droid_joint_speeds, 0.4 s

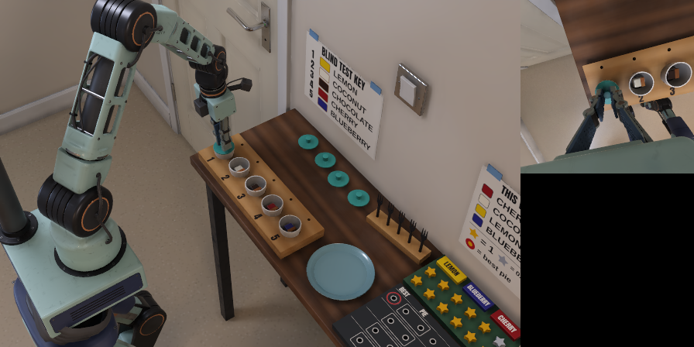R joints -22 31 4 111 -7 34 31, 468 192 896, 8 0 -100, 0 -100 0, 14. Torso joints 362. Base. Camera -136 -929 2164, 36 57 -74, 83 -56 -2

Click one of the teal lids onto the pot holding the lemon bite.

[0.00, 0.00, 0.00, 0.00, 0.00, 0.00, 0.00, 0.82, 0.000, 0.000, 0.000, 0.000]
